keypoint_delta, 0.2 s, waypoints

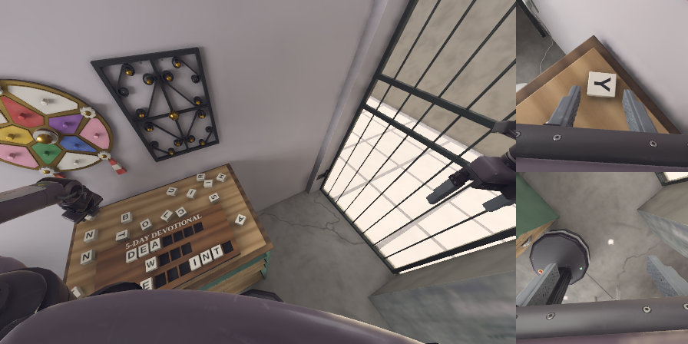R 467 345 201, 0 100 0, 99 0 -16, 110. L -707 660 334, -53 83 18, 31 -1 95, 52. Base. Camera 725, 0 76 64, 100 0 0

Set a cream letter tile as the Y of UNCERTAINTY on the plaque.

R500500500500500500500500500 L494508502
